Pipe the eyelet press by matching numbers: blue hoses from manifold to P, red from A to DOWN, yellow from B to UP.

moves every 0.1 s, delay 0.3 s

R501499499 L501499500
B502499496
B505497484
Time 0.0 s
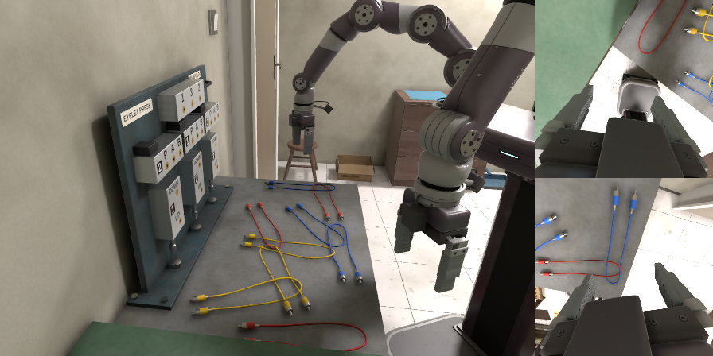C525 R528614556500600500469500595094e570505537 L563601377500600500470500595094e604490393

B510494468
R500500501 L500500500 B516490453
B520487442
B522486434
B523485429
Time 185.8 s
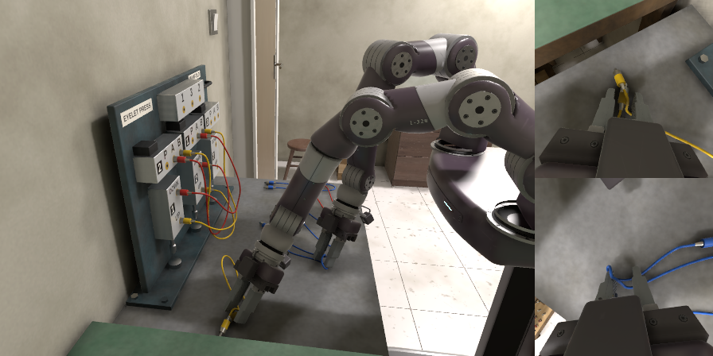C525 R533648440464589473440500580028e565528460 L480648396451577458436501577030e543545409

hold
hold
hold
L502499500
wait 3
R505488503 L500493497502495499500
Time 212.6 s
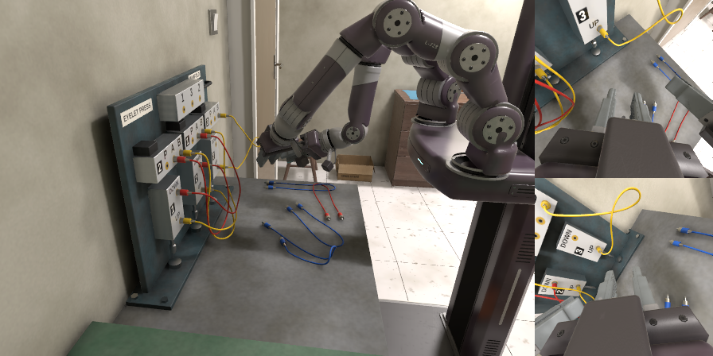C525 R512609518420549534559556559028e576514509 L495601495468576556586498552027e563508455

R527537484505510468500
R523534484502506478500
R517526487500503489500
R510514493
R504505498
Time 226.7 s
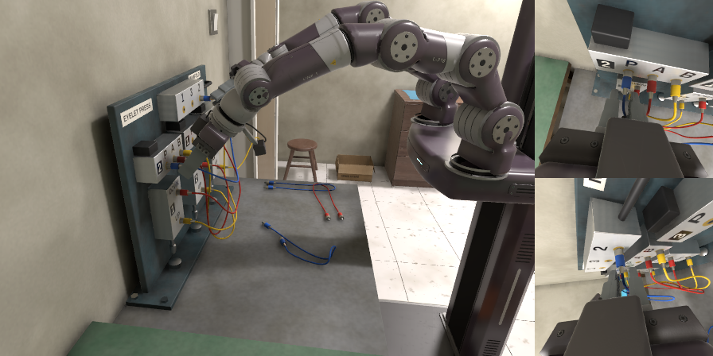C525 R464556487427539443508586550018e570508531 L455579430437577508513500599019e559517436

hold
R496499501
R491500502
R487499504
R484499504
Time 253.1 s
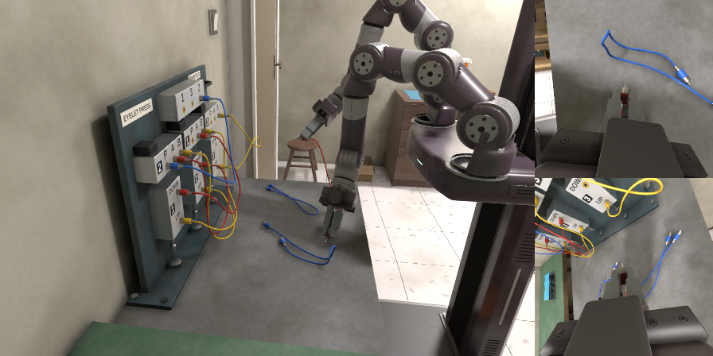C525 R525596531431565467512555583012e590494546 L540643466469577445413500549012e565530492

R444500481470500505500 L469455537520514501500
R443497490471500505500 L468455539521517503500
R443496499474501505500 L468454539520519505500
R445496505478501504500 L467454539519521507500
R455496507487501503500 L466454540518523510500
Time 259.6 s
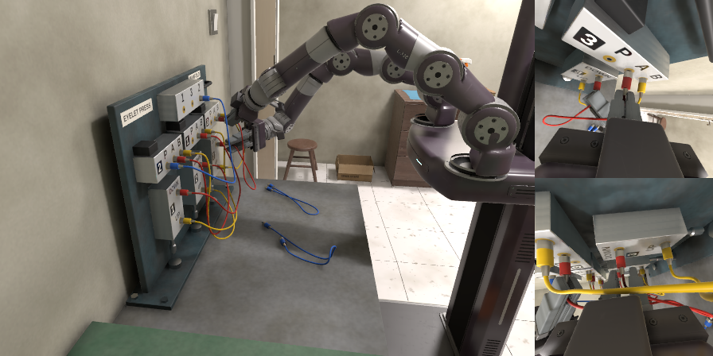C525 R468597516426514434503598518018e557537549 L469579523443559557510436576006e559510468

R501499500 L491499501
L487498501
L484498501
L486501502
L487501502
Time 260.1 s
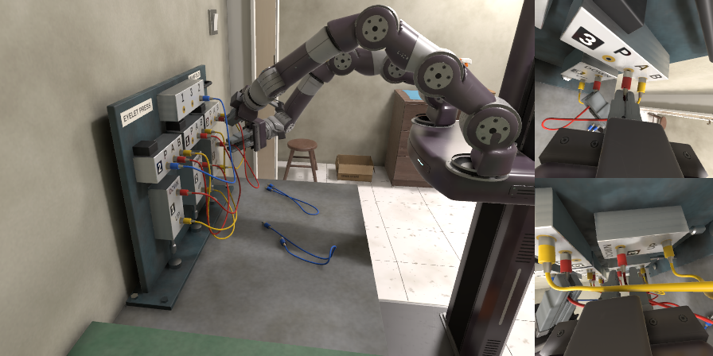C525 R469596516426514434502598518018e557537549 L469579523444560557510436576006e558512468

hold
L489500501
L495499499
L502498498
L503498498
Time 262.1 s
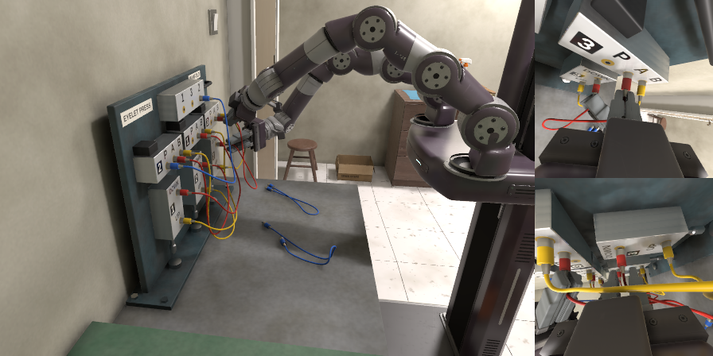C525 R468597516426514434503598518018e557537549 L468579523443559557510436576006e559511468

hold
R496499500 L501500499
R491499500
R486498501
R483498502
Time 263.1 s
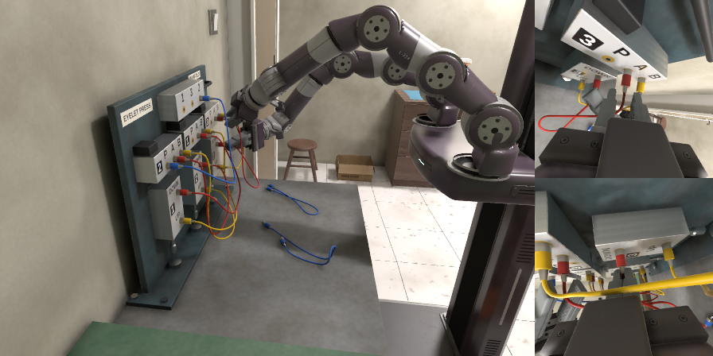C525 R467597516427514433503598518005e556540550 L469578523443559557511436576026e558512468

R502498501
R504497501
hold
hold
hold
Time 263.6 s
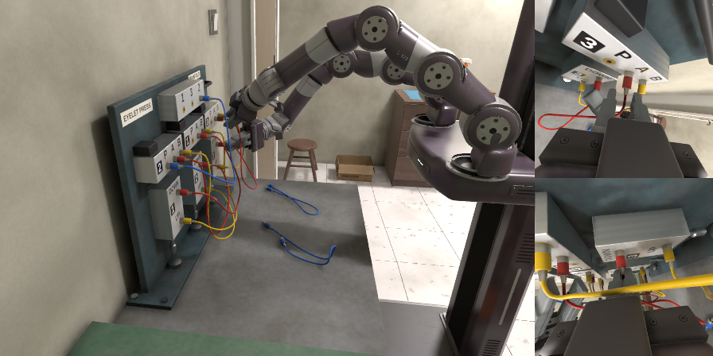C525 R466597516427514434503598518005e556538549 L469578523443559557510436576026e558512468

hold
hold
L503498500
L503498501
hold
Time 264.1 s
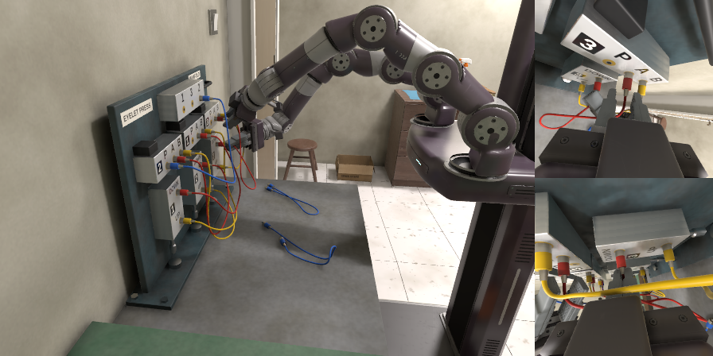C525 R467597516426514434503598518005e556538549 L468579523443559557510436576026e559511468

hold
hold
R504498500500500501521
hold
hold
hold
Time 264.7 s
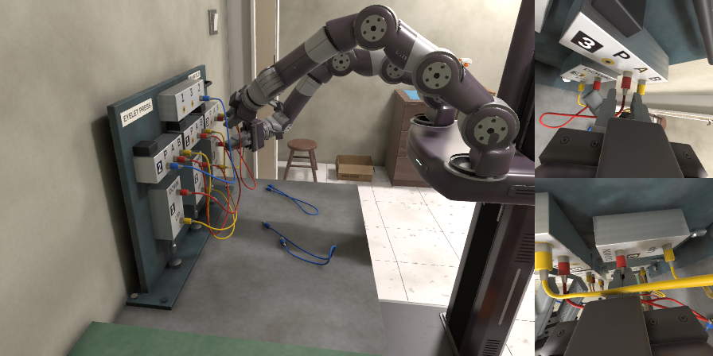C525 R467597516426514434503598518005e556538549 L468578523443559557510436576026e559511468

R506499503 L505497496
R518497509 L513492491
R535495512502501499500 L524487487498502501503
R551496510506502497500 L535487484493505503500
R559498506511505494500 L539490484486510505500
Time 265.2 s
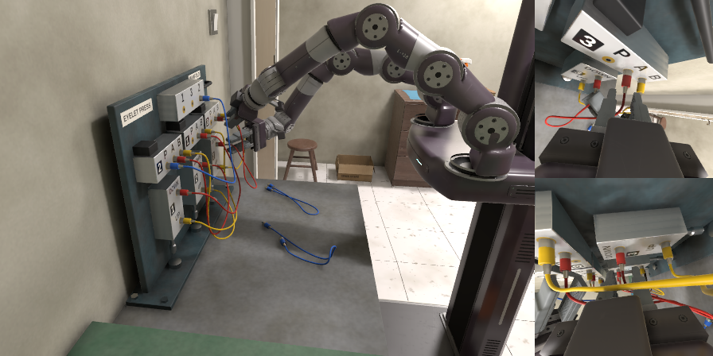C525 R469597517426514434502598518026e557537550 L470578522443559557510436576026e559510468

R562502501518507491500 L536494487479515508500
R562506498524509488503 L529499489474518510500
R562510499528511486500 L525503488473518510500
R558520505531512484500 L519509484474518510500
R550534515532512483500 L511518479475517509500
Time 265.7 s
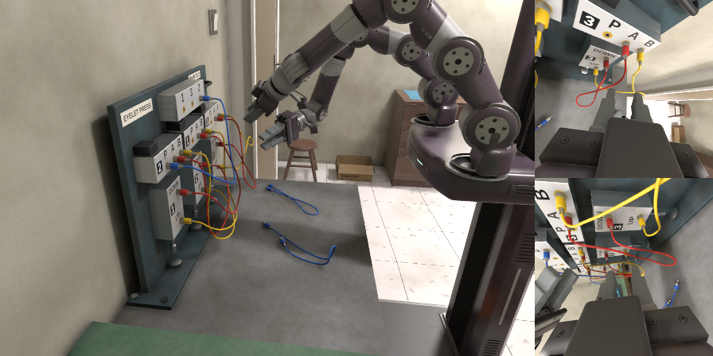C525 R494596521423530444512594533026e568517550 L485573516446565553525453584029e571498464

R540545524532512483500 L503523478481513507500
R529551530531512484500 L498520483490506503500
R516551534530512484500 L498513489
R502549536529512485500
R487540533527511487500
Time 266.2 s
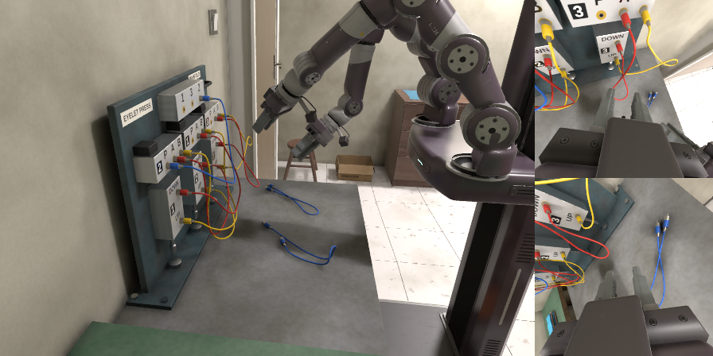C525 R521610527429569488544557569029e580504536 L493579507447576538556498583029e575495464

R469524526523510489500
R461510516516507492500
R465503508508504495500
R476499504
R488498501
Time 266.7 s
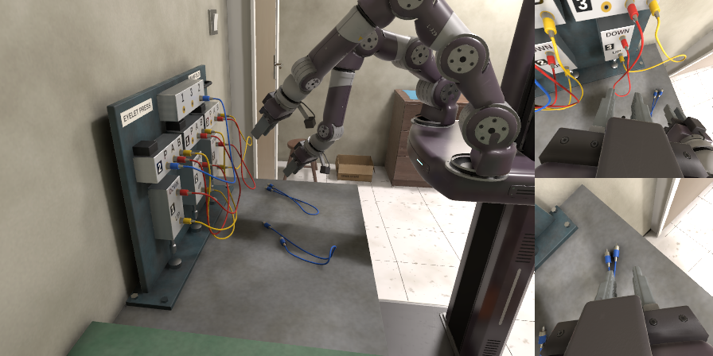C525 R515632545451578540568505573029e566521527 L492583504447577536557500582029e574496463

hold
hold
hold
hold
hold
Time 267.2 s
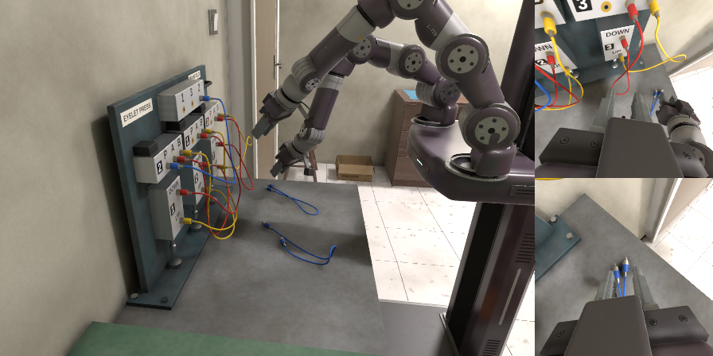C525 R506633546454577544570500572029e562526526 L492583504447577536557500582029e574496463

R500500501 L500500499
R500500502501500500500
L500500500
R501499500
hold
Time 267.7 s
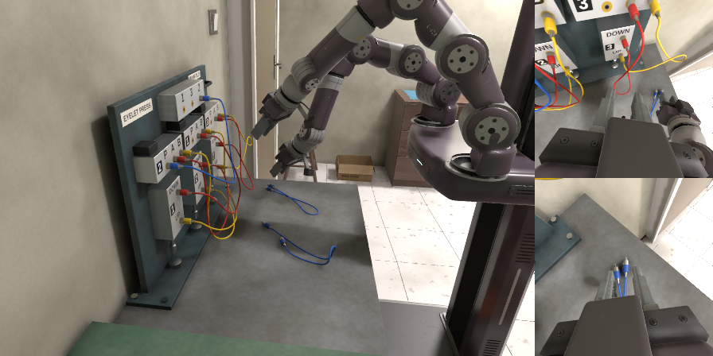C525 R506633547454577544569500572029e561526526 L492583504447577536557500582029e573496463

R502500499500501500495
R505505493500507500500
R509510487500514501500
R509514488500516501500
R506517494500514500500
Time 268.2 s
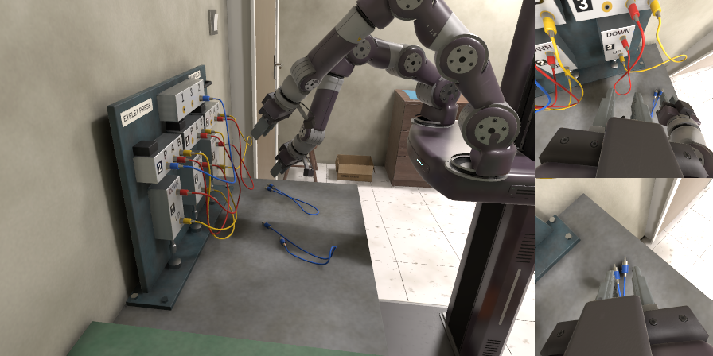C525 R506633547455577545570499572027e561526526 L492583504447577536557500582029e573496464

R502521502500508500500
R498523506
R498519505
R500513502
R504506502
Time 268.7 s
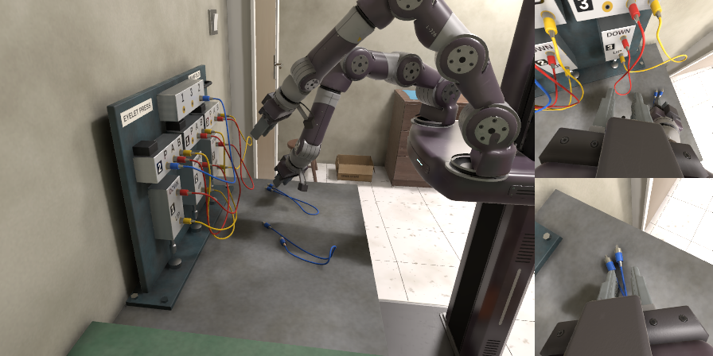C525 R508643543466577554584499554024e559536520 L491583504447577536557500582029e573496464

R508502504
R512502507
R516502510
R518502511
R518501511
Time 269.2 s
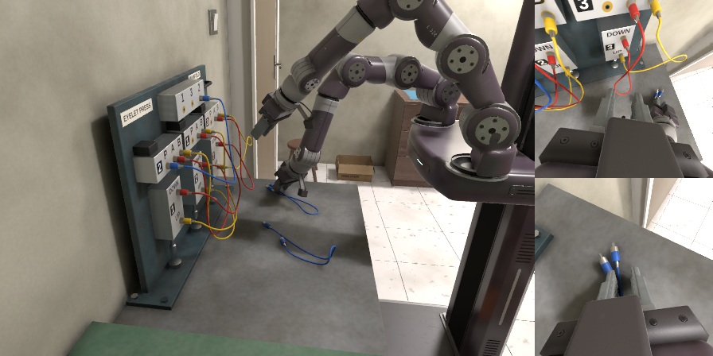C525 R508647545465576554584501554024e557541521 L492583504447577536557500582029e573496464

R512495507
R503487502
R495479500
R491476501500500499504
R489474501
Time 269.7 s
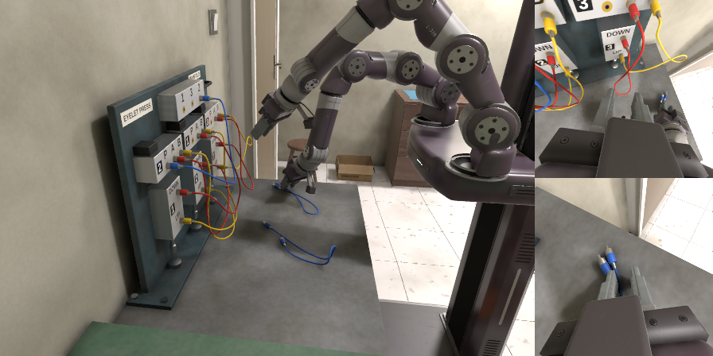C525 R515647549465577554584500554024e558538523 L492583504447577536557500582029e573496463

R490473501
R494482500
R498493500
hold
hold
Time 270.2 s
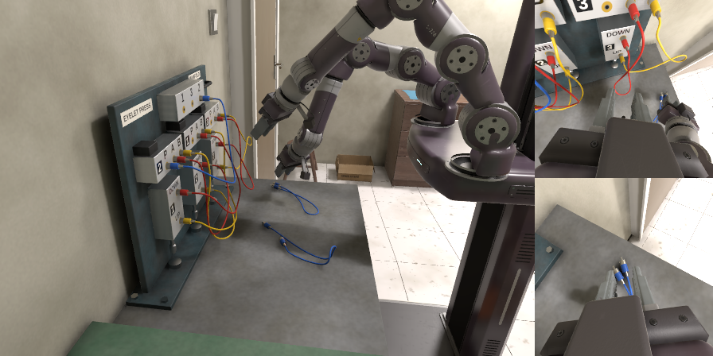C525 R510633549466577554584500554028e561528524 L492583504447577536557500582029e573496464

R510505496500497500496
R517512493500493500500
R515515495500492500500
R508517499500493500500
R502522503
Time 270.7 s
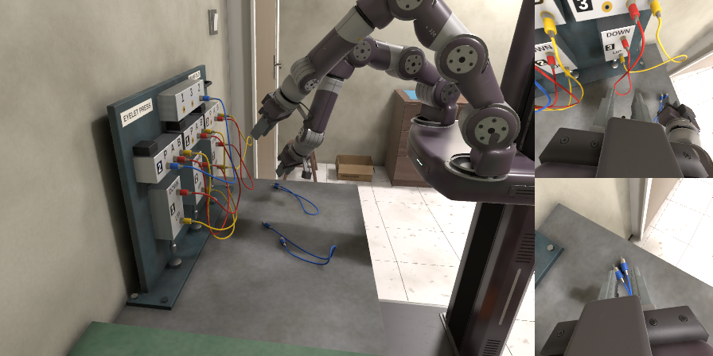C525 R511634548465577553583499555024e561527524 L491583504447577536557500582029e573496464

R498524505
R498519504
R500512502
R504505502
R507502505
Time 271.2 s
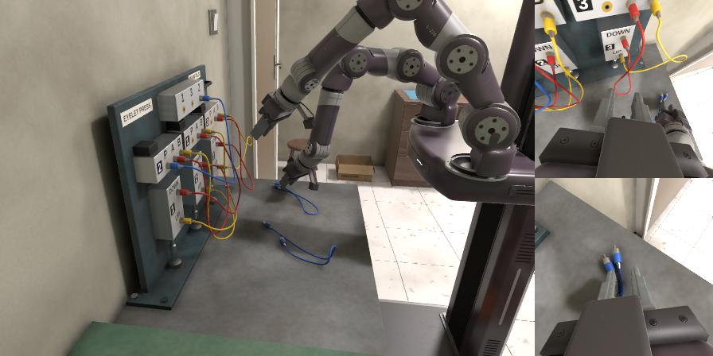C525 R514646549461577550578499563024e559535524 L491583504447577536557500582029e573496463

R512502509
R516502512
R517502513
R516501512
R510494507
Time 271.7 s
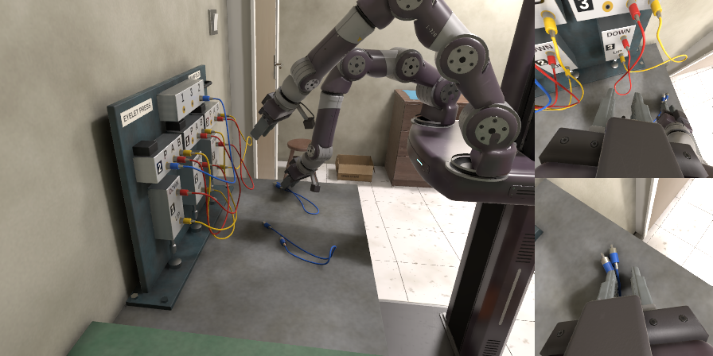C525 R515647550459577550578500563024e559537525 L491583504447577536557500582029e573496463

R503486502 L501499500
R494479499
R491476498500500500504
R490474498
R490474497
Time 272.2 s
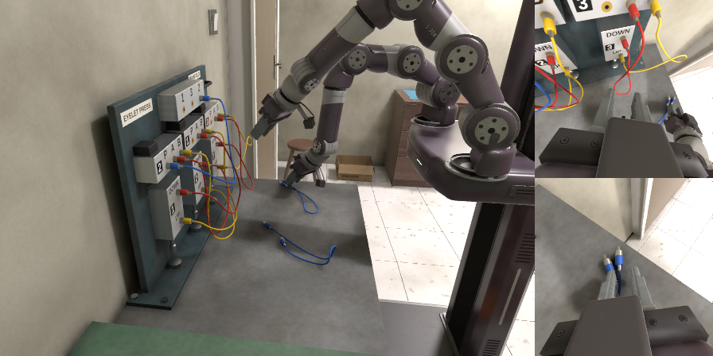C525 R520644554460577550578500563024e560533528 L491583504447577536557500582029e573496463

R495483498
hold
hold
R500499500
hold
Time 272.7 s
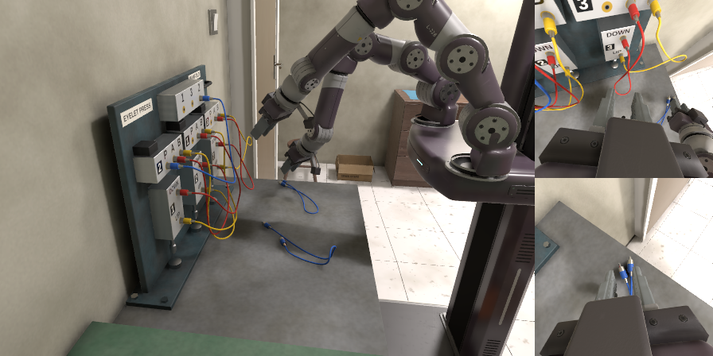C525 R516633553460577550578500563028e563524528 L492583504447577536557500582029e573496463

hold
hold
R499503508496503497491
R497507515492505494500
R496509518489506492500
R495509518489506492500
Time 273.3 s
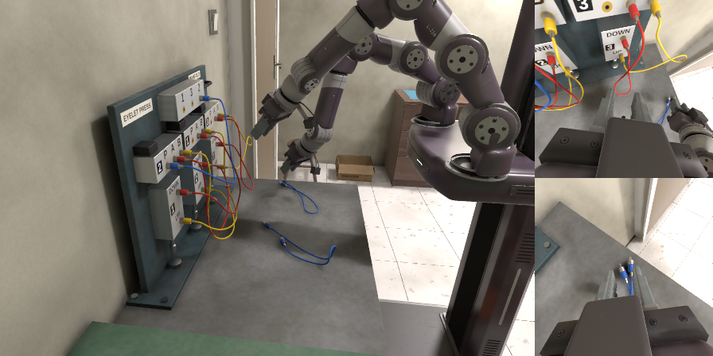C525 R515633553460577550578500563028e563524528 L492583504447577536557500582029e573496463

R496510516489506493500
R497511512490506493500
R498513508493504496500
R499514506
R500509503
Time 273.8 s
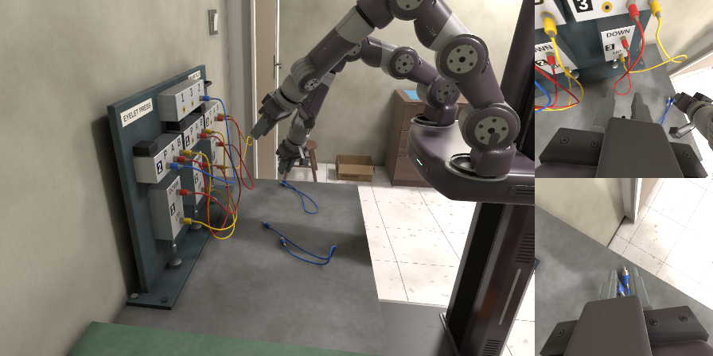C525 R512639562477590537585500553019e560526539 L491583504447577536557500582029e573496463

hold
R501499499500500500500
hold
hold
R501506500
